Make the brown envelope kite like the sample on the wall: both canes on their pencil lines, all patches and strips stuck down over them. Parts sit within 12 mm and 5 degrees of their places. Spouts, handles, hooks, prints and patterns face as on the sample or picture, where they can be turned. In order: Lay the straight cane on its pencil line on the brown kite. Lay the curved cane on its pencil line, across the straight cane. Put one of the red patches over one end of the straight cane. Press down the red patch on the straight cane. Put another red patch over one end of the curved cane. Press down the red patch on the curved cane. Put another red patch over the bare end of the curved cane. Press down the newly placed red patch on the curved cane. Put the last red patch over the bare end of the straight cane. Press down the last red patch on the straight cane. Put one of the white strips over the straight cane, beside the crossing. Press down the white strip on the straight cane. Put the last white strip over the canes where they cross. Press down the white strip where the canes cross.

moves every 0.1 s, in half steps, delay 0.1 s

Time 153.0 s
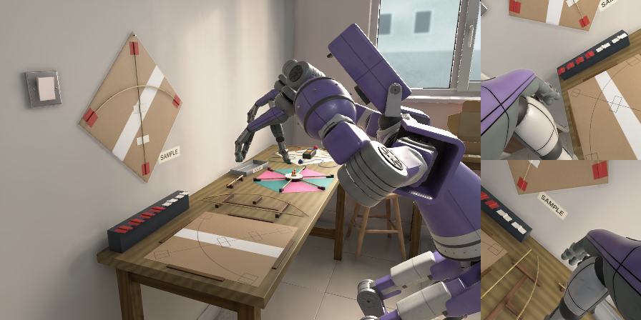C515 R523560590500600500404500528096t515488623i521606624m504606625r487607622e597547628 L514561474500600500596500472096t515512623i521394624m504394625r487393622e558552406

hold
R500496500 L500496500
R502486499e498496499 L500488500e493498504
R502474499e495486497 L502474499e490492509
R500464500e496476495 L502464499e490482507
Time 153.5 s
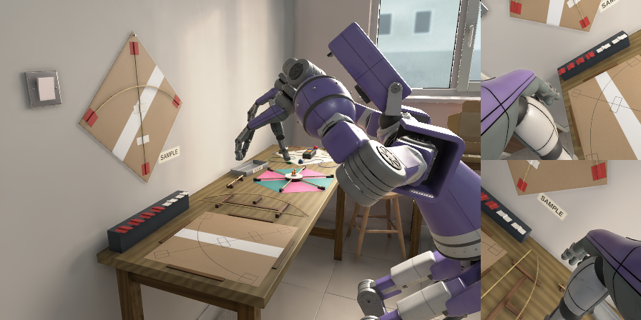C515 R523558590500600500404500528096t515488623i521606624m504606625r487607622e596547627 L514559474500600500596500472096t515512623i521394624m504394625r487393622e558552406

R500454500e496466495 L502454499e490474509
R500442500501500502500e496458493 L500444500501500502500e489466511
R500442500e498456492 L500442500e489464511
R500450500e500458494 L500450500e490464509
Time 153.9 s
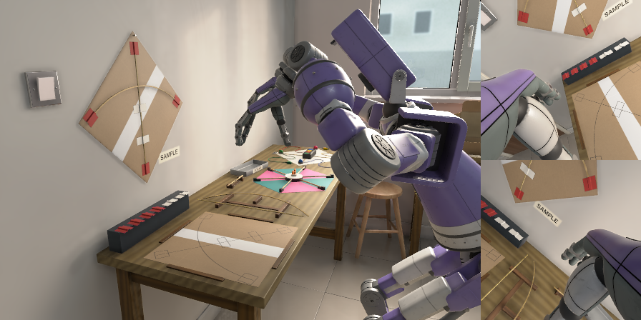C515 R523548590499600500404499528096t515488623i521606624m504606625r487607622e596540626 L514549474499600501596501472096t515512623i521394624m504394625r487393622e555547408

R500456500e501458496 L500456500e494464508
R500458500e501458496 L500458500e498464507
R500450500e501454496 L500450500e496460507
R502450499e503454495 L500450500e498458507
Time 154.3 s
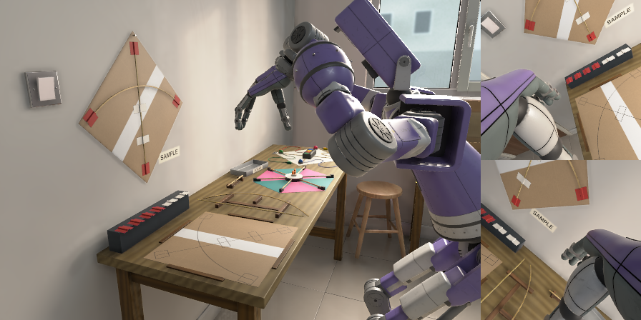C515 R523538590499600500404499528096t515488623i521606624m504606625r487607622e596531625 L514539474499600500596501472096t515512623i521394624m504394625r487393622e554539410

R502456499e503458495 L500456500e500462506
R500462500e503464497 L500462500e499468504
R500460500e503460497 L500460500e499466504
R500454500e505454496 L500456500e501460504
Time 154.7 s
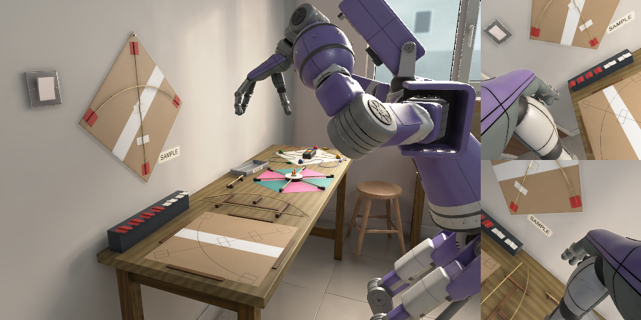C515 R523529590499600500404499528096t515488623i521606624m504606625r487607622e596522624 L514530474499600500596501472096t515512623i521394624m504394625r487393622e554531411

R500458500e507456496 L500456500e503460503
R500460500e505458495 L500458500e502464506
R500456500e507454494 L500456500e502462506
R498462501e507458494 L500464500e504466505
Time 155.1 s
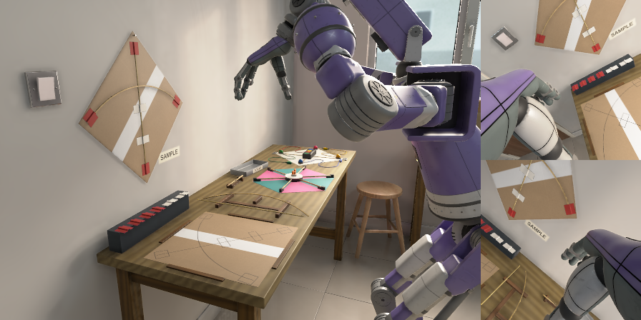C515 R523519590499600500404499528096t515488623i521606624m504606625r487607622e597513623 L514520474499600501596501472096t515512623i521394624m504394625r487393622e554523413

R498472501e509462495 L500470500e507470502
R498480501500500500500e512466497 L498478501e509474502
R498496501499500498500 L496494501499500498500e503490503
R498506501 L496504501e497504505
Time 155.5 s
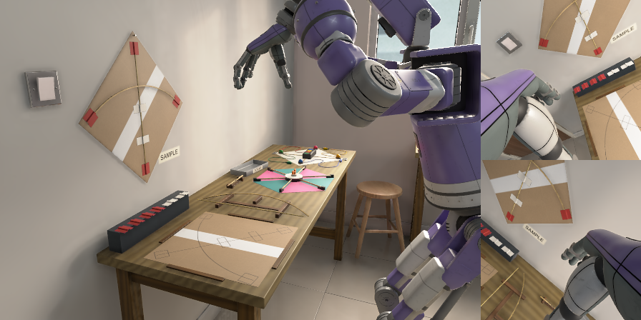C515 R523514590499600500404499528096t515488623i521606624m504606625r487607622e599505622 L514515474499600500596501472096t515512623i521394624m504394625r487393622e555517413

hold
hold
hold
hold
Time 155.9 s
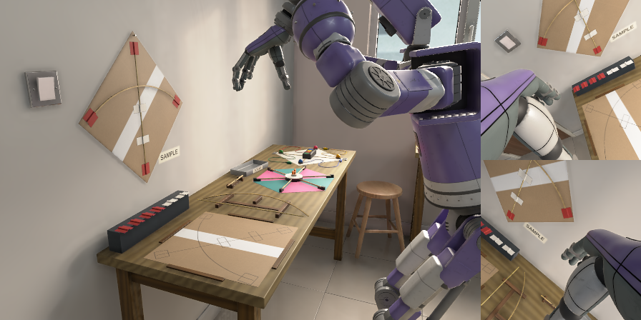C515 R523515590500600500404500528096t515488623i521606624m504606625r487607622e599505622 L513516474500600500596500472096t515512623i521394624m504394625r487393622e555517414

B504502497
B514506491
L498500501 B527512481
B540518472
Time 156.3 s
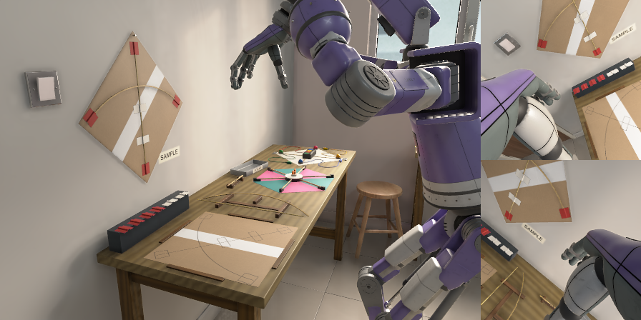C515 R522514591499600500404499529096t515488623i521606624m504606625r487607622e598504622 L511515475500600500596501471096t515512623i521394624m504394625r487393622e552517414

B550522465
B555524463
B557525461
B554523463
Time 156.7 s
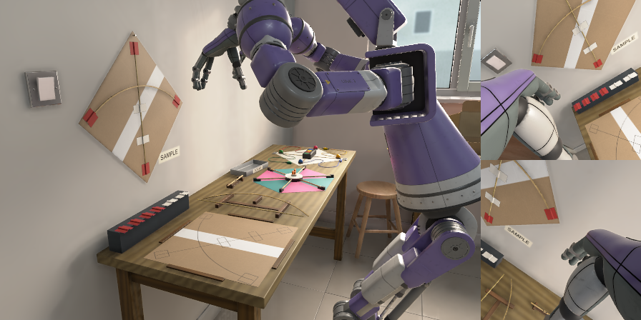C515 R507515600500600500408500539096t515488623i521606624m504606625r487607622e588504623 L484516486500600500592500461096t515512623i521394624m504394625r487393622e523517421

B548521467
B537516474
B525511482
B510505492
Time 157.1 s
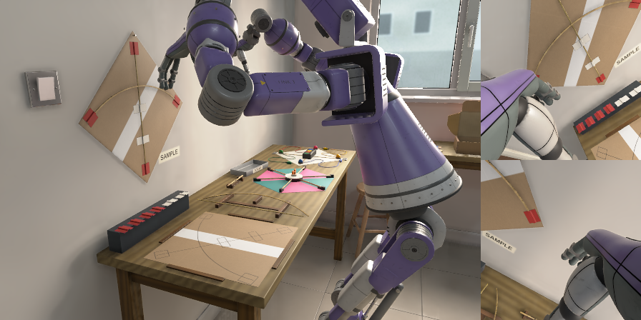C515 R495515610500600500412500547096t515488623i521606624m504606625r487607622e578504625 L462516498501600500588500453096t515512623i521394624m504394625r487393622e493517430

hold
hold
hold
hold
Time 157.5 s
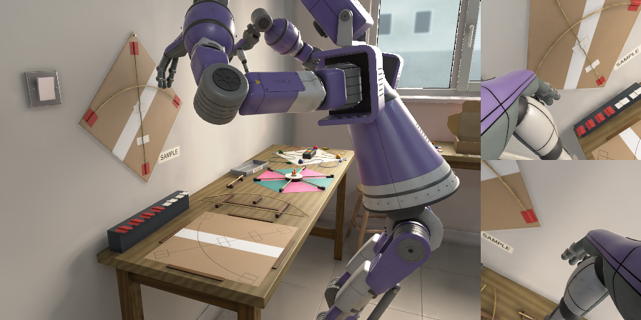C515 R496514610500600500412500548096t515488623i521606624m504606625r487607622e576504625 L462515499500600500588500452096t515512623i521394624m504394625r487393622e489517432

hold
hold
hold
hold
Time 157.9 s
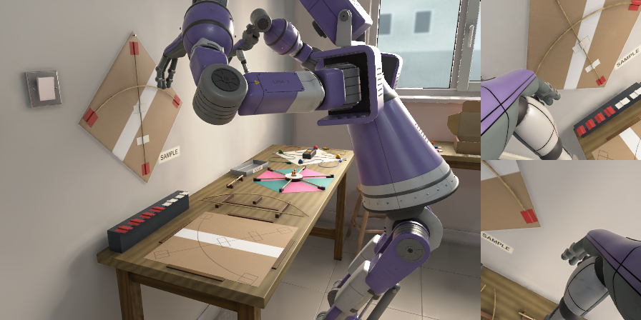C515 R495515610500600500412500548096t515488623i521606624m504606625r487607622e576504625 L461515499500600500588500452096t515512623i521394624m504394625r487393622e489517431

hold
hold
Li499500500m500505500r500501500
Li497500500m500529496r500518501
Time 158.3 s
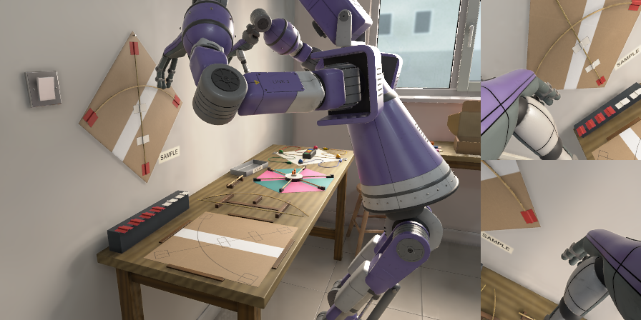C515 R495515610500600500412500548096t515488623i521606624m504606625r487607622e576504625 L461515499500600500588500452096t515512623i521394624m504394625r487393622e489517431

Li496500500m501554477r500547490
Li495500500m502554460r502563461
Lm502533455r502546449
Lm501511470r502520456
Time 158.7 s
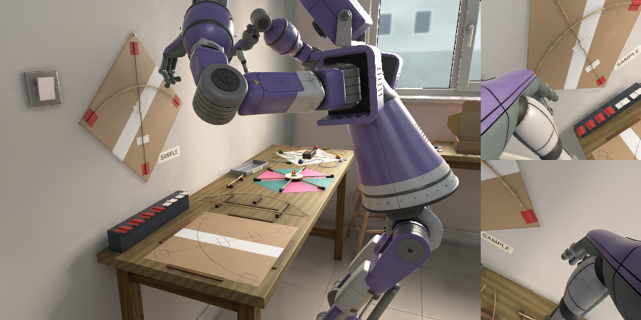C515 R495515610500600500412500548096t515488623i521606624m504606625r487607622e576504625 L461515499500600500588500452074t515512623i516395624m505451596r489452599e489517431

hold
Lr501500492
R501502502 L500502500t500498501i500508502
R506510507 L504512507500504500500t500493502i500513502e504498493
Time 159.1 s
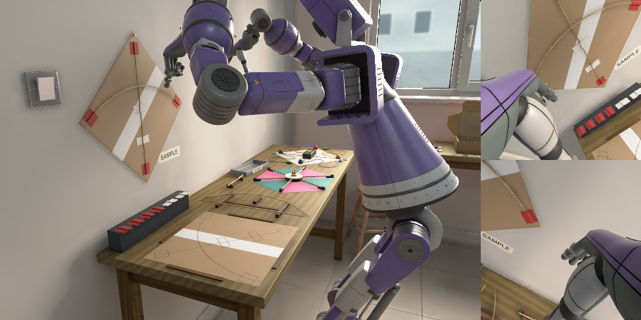C515 R495515610500600500412500548096t515488623i521606624m504606625r487607622e576504625 L461515499500600500588500452072t515512623i515395624m506456575r490460567e489517431

R515520517500502500500 L509524516500510500500t500488501i500516497e508498485
R531538531500506500500 L516546529500516500500t500487501i500512494e508510485
R544556546500508500500 L525568543500524500500t500490500i500511487
R556576559500508500500 L532590555500532500500i501511485
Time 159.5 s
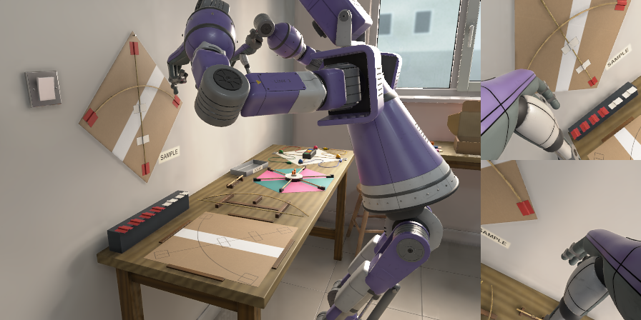C515 R500520615500600500413500550096t515488623i521606624m504606625r487607622e581507627 L464522503500600500584500445049t515499626i515414621m506456575r490460566e490518429

R564584567500508500500 L535602565500538500500t500499498i501511489
R570592572500510500500 L538610568500540500500t500495493i501510494
R570592572500510500500 L540610568502540499500t500490486i501509499
R568590570499510498500 L539608566502538499500t501489483i502511500
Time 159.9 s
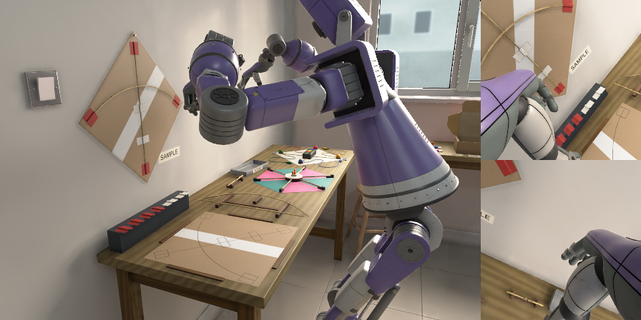C515 R513538629500600500417499555096t515488623i521606624m504606625r487607622e600516631 L471544516500600499566500425036t516493622i517427608m506456575r490460566e490527430

R568590570499510498500 L538610568500538500500t501490487i501505500
R567588568500512500500 L538608568500538500500t501491494i500505500
R573592567500512500500 L538612570502540499500t501490498i500503500
R580586556500512500500 L538610568502540499500t501489500
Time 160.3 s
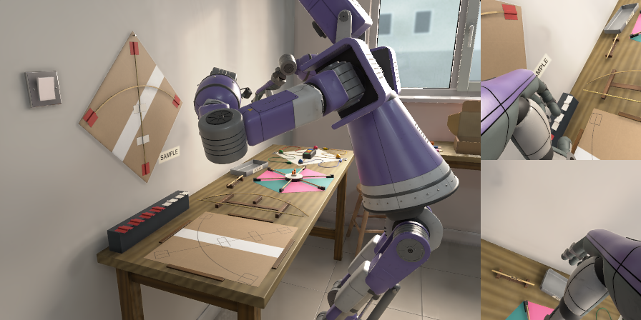C515 R527557643500600500421500562096t515488623i521606624m504606625r487607622e619520630 L480567530500600499543500410019t516480607i518435608m506456575r490460566e490539436

R589584544500514500500 L538610568500540500500t501491500
R599578526500518500500 L539610566500540500500t500501499i500503499m500500499
R606572514500520500500 L537610566500538500500t500496497i501509496m500500497r500500498
R610568507500520500500 L537608566502538499500t500500499i500500499m501500500r499500500
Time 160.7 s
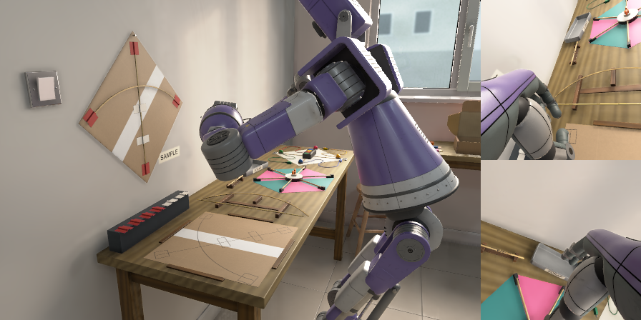C515 R547574650500600500429500570096t515488623i521606624m504606625r487607622e637517624 L488590544500600499515499401010t517472606i518438608m506457574r490460566e491552446

R613568502500520500500e569468458 L538610568502540501500t501498501i500498501m500500501
R602562501500518500500e556476462 L538606570501540502500t500501501i499497501r500500501
R587554500500516500500e543482467 L539602572501538502500t501496498i501505498m500500498r500500498
R568544500498512499500 L540596568500534500500t500499500i499500500m500500501r501500500
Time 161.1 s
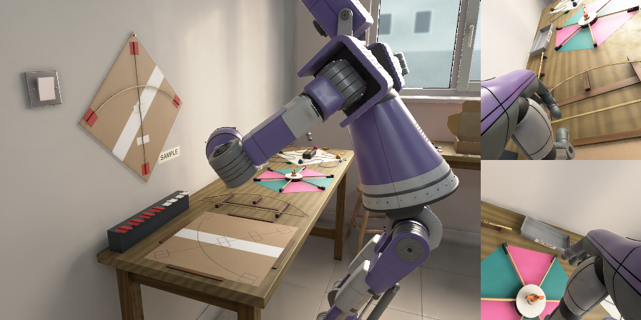C515 R569587651500600501439499579096t515488623i521606624m504606625r487607622e651511616 L496612559500600499486499401008t518471606i518439607m506457574r490460566e494561459

R544524502500508500500 L531574560502530499500t500499501i500498501m500500501
R521512500500504500500 L525552545502522499500i499496502
L517534531500514500500r500500501
L507516517501506502500
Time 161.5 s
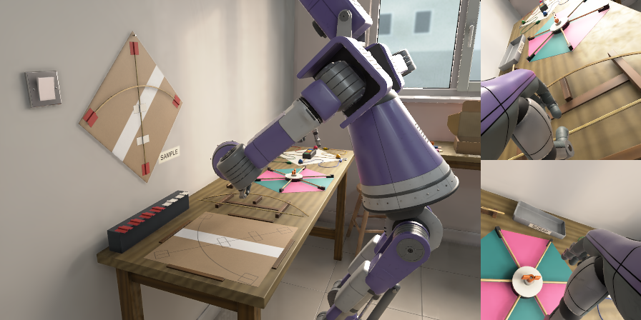C515 R577592651500600500443500582096t515488623i521606624m504606625r487607622e655509612 L503627570500600500467500406006t518469607i518438608m506457575r491460566e498567475

hold
L500500500
hold
hold
L500508500
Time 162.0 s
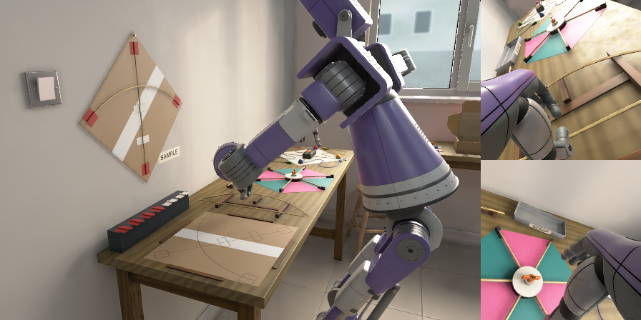C515 R577592651500600500443500582096t515488623i521606624m504606625r487607622e655509612 L503628571500600500466500406007t518469607i518438608m506457575r490460566e499568477

L500518500
L500530500500502500500
L498536501
L498534501
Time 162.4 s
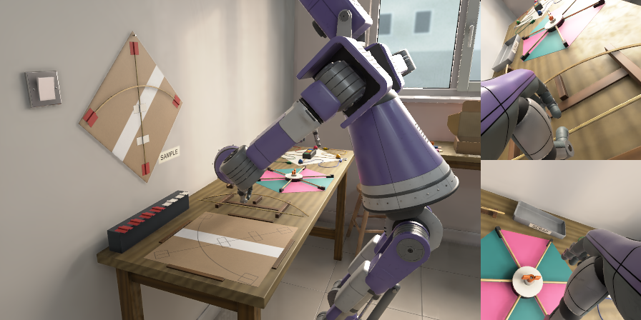C515 R577592651500600500443500582096t515488623i521606624m504606625r487607622e655509612 L503632572500600500465500406007t518469607i518438608m506457575r490460566e500569478

L498526501
L500518500
L500512500
L500506500
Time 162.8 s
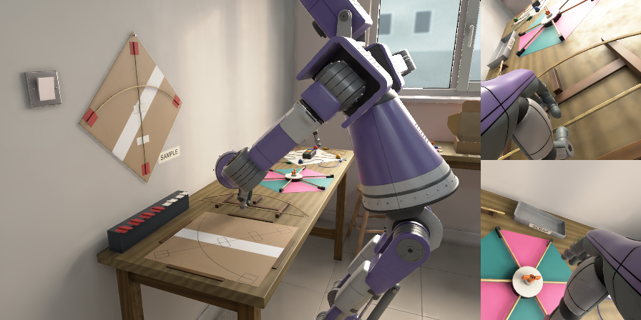C515 R577592651500600500443500582096t515488623i521606624m504606625r487607622e655509612 L503637572500600500465500406007t518469607i518438608m506457575r490460566e502571479

hold
Lt500497500i501502500
Lt500495500i501505500
hold
Li500505500
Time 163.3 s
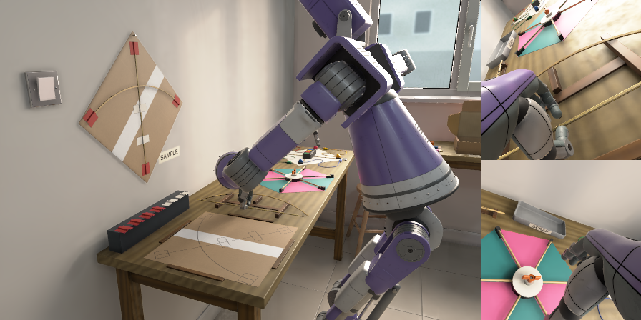C515 R577592651500600500443500582096t515488623i521606624m504606625r487607622e655509612 L503638572500600500465500406004t518467607i518439608m506457575r490460566e502571479

Lt500498500i500505500
Li500505500
Lt500498500i501505500
Lt500498500
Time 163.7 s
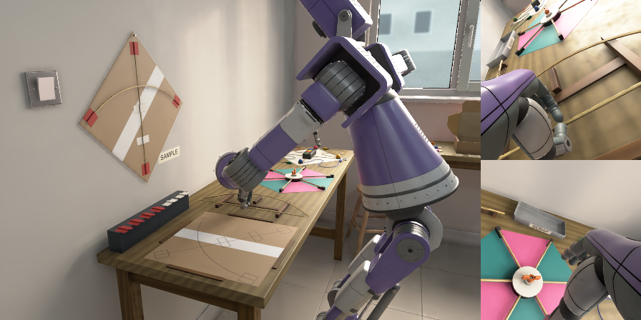C515 R577592651500600500443500582096t515488623i521606624m504606625r487607622e655509612 L503638572500600500465500406000t518463607i519445608m506457575r490460566e502571479

Lt500496499
L500498500t500499499i500502499m500500499
L500494500i500502498m500500498r500500498
L504486499m500500497r500500497
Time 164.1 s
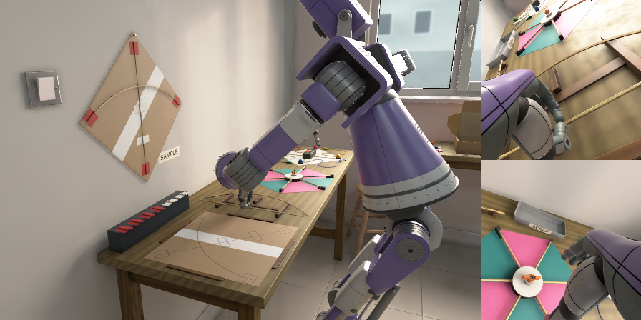C515 R577592651500600500443500582096t515488623i521606624m504606625r487607622e655509612 L503638572500600500465500406000t518462607i519447609m506457574r490460566e502571479

L507478496
L513468494m500500498
L518462491
L518466491
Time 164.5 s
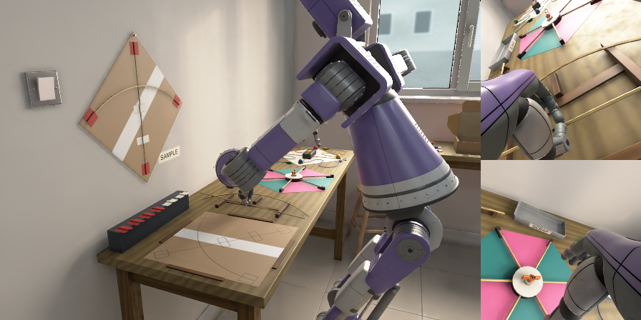C515 R577592651500600500443500582096t515488623i521606624m504606625r487607622e655509612 L504633571500600500465500406000t518463607i519448608m506457572r490460563e501570477

L515476494e489490491
L508486498
hold
L500500500499500498500
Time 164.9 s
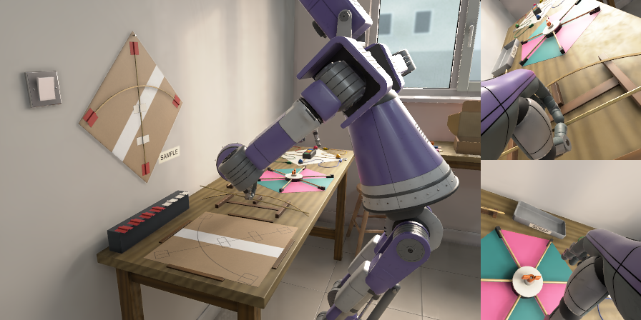C515 R577592651500600500443500582096t515488623i521606624m504606625r487607622e655509612 L507628569499600500465500406000t518463607i519448608m506457571r490460563e499569475

hold
L500500500
L499500498
L497500490500496500500
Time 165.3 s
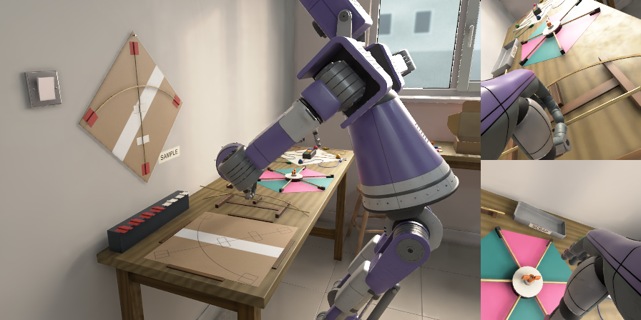C515 R577592651500600500443500582096t515488623i521606624m504606625r487607622e655509612 L507628569500600500465500406000t518463607i519448608m506457571r490460563e499569475

L492498479500492500500
L485498461500486500500
L478498444500480500500
L471498427500472500500
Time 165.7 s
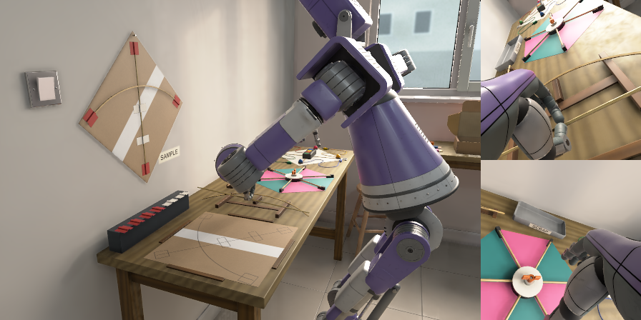C515 R577592651500600500443500582096t515488623i521606624m504606625r487607622e655509612 L506627565500600500470500405000t518463607i519448608m506457571r490460563e499569470

L469498417500468500500
L464500410500466500500
L464502410500468500500
L465504412500468500500
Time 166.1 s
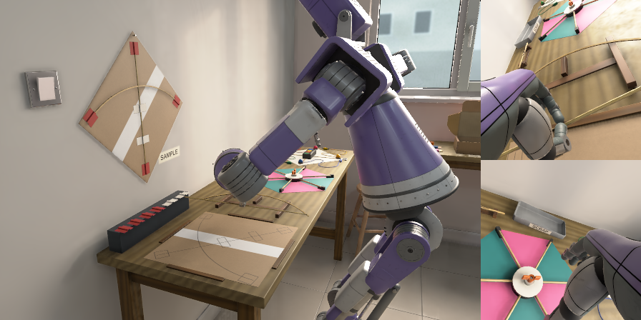C515 R577592651500600500443500582096t515488623i521606624m504606625r487607622e655509612 L499627549500600500492500400000t518463607i519448608m506457571r490460563e500568452

L467506412500466500500
L464506410500466500500
L465506412498468501500
L467510418498470501500
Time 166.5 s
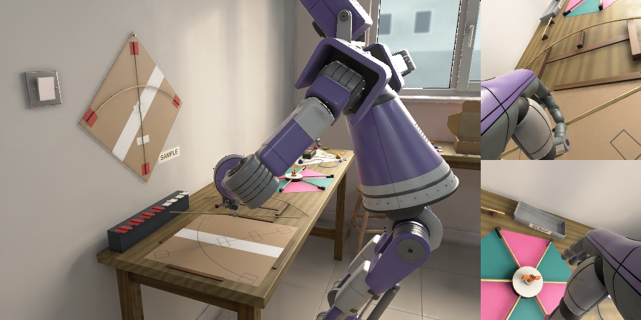C515 R577592651500600500443500582096t515488623i521606624m504606625r487607622e655509612 L491628530500600501516501401000t518463607i519448608m506457571r490460563e505564434

L471516425500472500500
L477524442500478500500
L484534459500484500500
L492538477500492500500
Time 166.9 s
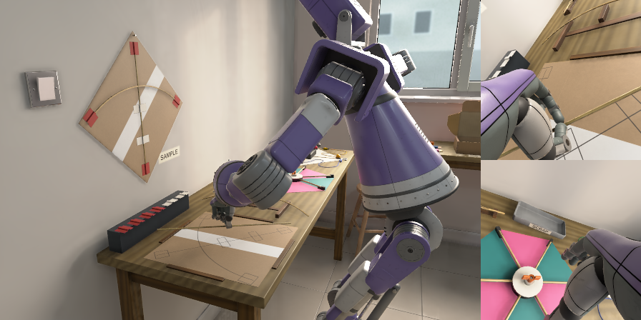C515 R577592651500600500443500582096t515488623i521606624m504606625r487607622e655509612 L485631515500600500535500406000t518463607i519448608m506457571r490460563e510560423

L497540490500496500500
L499532498
L500522500
L500512500
